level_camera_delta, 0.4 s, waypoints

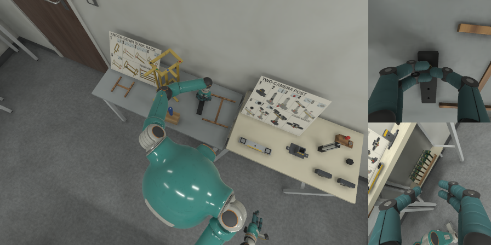R 454 1221 -166, 57 58 59, 24 56 -79, 34, tips 0 -26 145, 12 25 146, -12 25 146. L 155 1272 635, -1 100 -2, 95 0 -30, 0, tips 0 9 130, 12 -9 131, -12 -3 128. Base. Camera 1295, 1 94 33, 100 -1 0

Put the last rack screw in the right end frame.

R500500500500500500501t500500500i500500500m500499500 L485361518513516508501t500493496i500507497m500500500 B500500500
